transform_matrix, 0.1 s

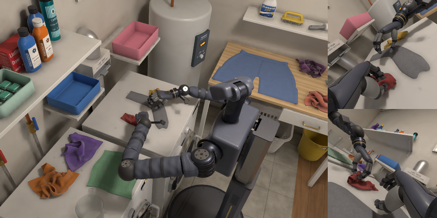R 549 -153 913, 43 58 -70, 42 55 72, 41, tips 15 19 125, 21 75 126, 4 75 125, -13 75 122, -28 77 109. L 526 -23 885, 14 -19 -97, -59 77 -24, 8, tips 16 -38 123, 21 -60 125, 4 -61 125, -13 -58 122, -28 -60 109. Base. Camera -112 989 2224, 32 -63 -71, -86 -51 6
right matrix: -0.798 0.423 0.429 0.549 0.602 0.553 0.576 -0.153 0.007 0.718 -0.696 0.913; gripper: 0.041; thumb: 0.015 0.019 0.125; index: 0.021 0.075 0.126; middle: 0.004 0.075 0.125; ring: -0.013 0.075 0.122; little: -0.028 0.077 0.109
left matrix: -0.795 -0.589 0.145 0.526 -0.607 0.771 -0.193 -0.023 0.002 -0.241 -0.970 0.885; gripper: 0.008; thumb: 0.016 -0.038 0.123; index: 0.021 -0.060 0.125; middle: 0.004 -0.061 0.125; ring: -0.013 -0.058 0.122; little: -0.028 -0.060 0.109
base: 0.000 0.000 0.000

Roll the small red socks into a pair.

right matrix: -0.798 0.423 0.429 0.549 0.602 0.553 0.576 -0.153 0.007 0.718 -0.696 0.914; index: 0.021 0.074 0.126
left matrix: -0.795 -0.604 0.061 0.528 -0.607 0.791 -0.080 -0.025 0.000 -0.101 -0.995 0.890; gripper: 0.000; thumb: 0.016 -0.044 0.121; index: 0.021 -0.057 0.124; middle: 0.004 -0.058 0.124; ring: -0.013 -0.057 0.122; little: -0.028 -0.058 0.109
